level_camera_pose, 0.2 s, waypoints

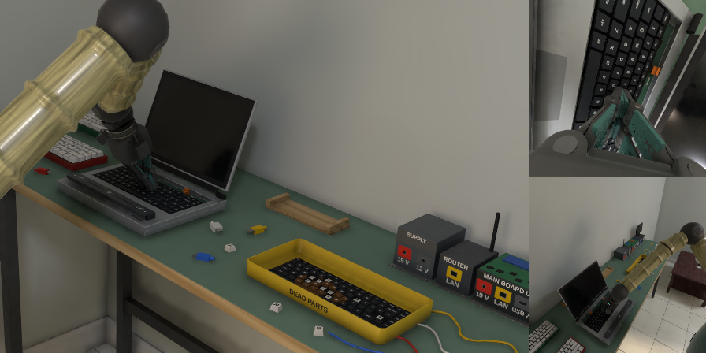R -224 736 1797, 31 90 31, 62 -44 65, 0. Camera 779, 3 37 93, 100 -7 0
R444684699531590531562456565000

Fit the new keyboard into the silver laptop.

R458682702530590530562457565000
